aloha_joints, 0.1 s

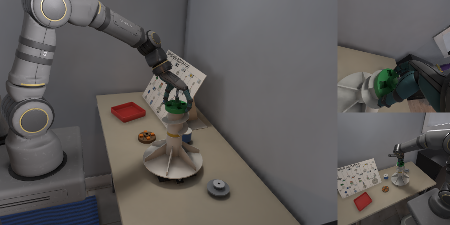R joints -22 11 0 108 -43 55 93, 487 74 260, 0 0 -100, 69 -73 0, 70, tips 13 -2 105, 18 80 106, 3 81 105. Torso joints 499. Base. Camera 193 -678 657, 30 83 -47, 95 -31 5
[-0.381, 0.200, 0.007, 1.878, -0.756, 0.954, 1.617, 0.87, 0.013, -0.002, 0.105, 0.018, 0.080, 0.106, 0.003, 0.081, 0.105, 0.499, 0.000, 0.000, 0.000]

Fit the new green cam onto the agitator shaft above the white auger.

[-0.382, 0.200, 0.008, 1.878, -0.755, 0.955, 1.618, 0.94, 0.012, -0.005, 0.104, 0.018, 0.084, 0.105, 0.003, 0.085, 0.105, 0.499, 0.000, 0.000, 0.000]
